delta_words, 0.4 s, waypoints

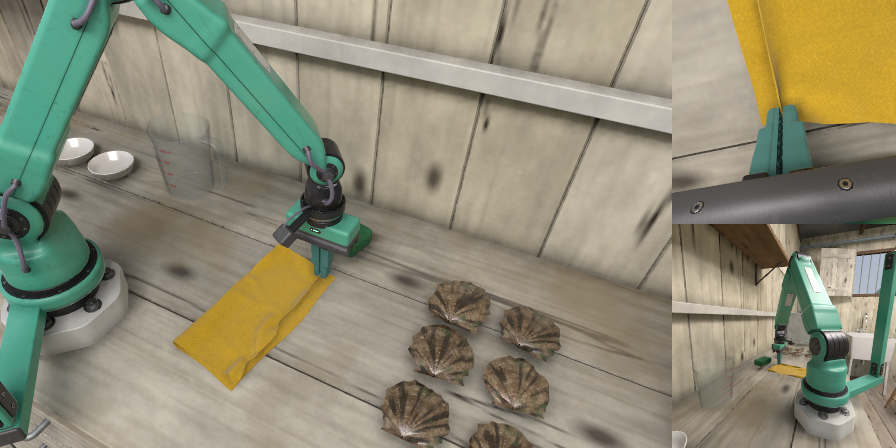R -8 587 567, 0 100 0, -89 0 45, 2. Camera 607, 2 65 76, 100 -3 0

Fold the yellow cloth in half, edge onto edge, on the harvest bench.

R left 3 up 35 near 8 cw 5 close 2
